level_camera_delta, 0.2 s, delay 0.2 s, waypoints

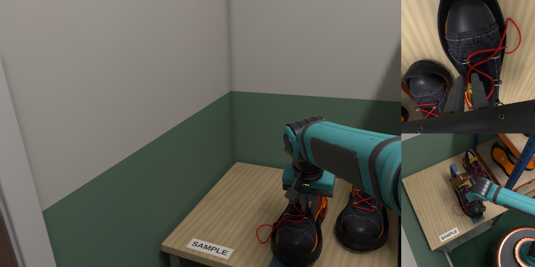R 235 503 749, 13 95 29, -91 0 42, 12. Camera 615, -2 36 93, 100 7 0

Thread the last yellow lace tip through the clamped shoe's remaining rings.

R502477504500500500500
